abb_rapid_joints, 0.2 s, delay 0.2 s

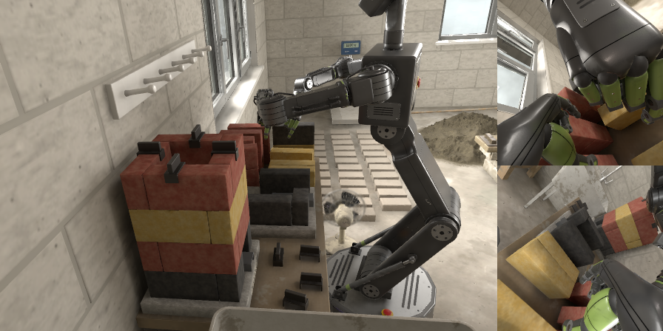R joints 70 42 -85 112 84 -46 -50, 426 -31 208, 35 12 -93, -29 96 2, 44, tips 15 7 125, 15 87 126, 7 44 74, -10 41 66, -22 39 59. L joints 78 28 -91 91 78 -46 -13, 522 1 205, 14 4 -99, -28 96 0, 44, tips 15 -6 124, 15 -87 125, 7 -44 74, -10 -40 66, -21 -39 60. Torso joints 460. Base. Camera -132 1410 813, 43 -79 -44, -89 -44 -7
T_ROB_R: MoveAbsJ [70.0,41.8,-84.9,111.6,84.2,-45.9,-49.6], vmax, fine, tool0;
T_ROB_R: g_MoveTo 43.8;
T_ROB_R: Set_thumb [15.0,6.6,124.7];
T_ROB_R: Set_index [15.2,87.0,125.6];
T_ROB_R: Set_middle [6.6,43.9,74.0];
T_ROB_R: Set_ring [-9.6,40.5,66.1];
T_ROB_R: Set_little [-21.5,39.0,59.3];
T_ROB_L: MoveAbsJ [78.3,27.9,-90.9,90.6,78.4,-45.8,-12.9], vmax, fine, tool0;
T_ROB_L: g_MoveTo 44.4;
T_ROB_L: Set_thumb [14.7,-6.1,124.1];
T_ROB_L: Set_index [15.3,-87.1,125.0];
T_ROB_L: Set_middle [6.7,-43.9,73.7];
T_ROB_L: Set_ring [-9.7,-40.3,65.9];
T_ROB_L: Set_little [-21.4,-39.1,59.7];
Set_torso [460.2];
Set_base [0.0,0.0,0.0];

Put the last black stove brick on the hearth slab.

T_ROB_R: MoveAbsJ [70.3,41.3,-85.2,112.4,82.9,-46.1,-47.8], vmax, fine, tool0;
T_ROB_R: g_MoveTo 44.1;
T_ROB_R: Set_thumb [15.0,6.7,124.7];
T_ROB_R: Set_index [14.7,87.0,125.6];
T_ROB_R: Set_middle [6.6,43.9,74.1];
T_ROB_R: Set_ring [-9.6,40.5,66.3];
T_ROB_R: Set_little [-21.4,39.0,59.3];
T_ROB_L: MoveAbsJ [78.4,29.2,-90.9,92.2,78.0,-45.6,-12.4], vmax, fine, tool0;
T_ROB_L: Set_thumb [14.4,-5.8,124.0];
T_ROB_L: Set_index [15.0,-86.4,124.8];
T_ROB_L: Set_middle [6.7,-44.0,73.5];
T_ROB_L: Set_ring [-9.7,-40.4,65.4];
T_ROB_L: Set_little [-20.8,-38.9,59.2];
Set_base [10.7,-12.7,-1.7];
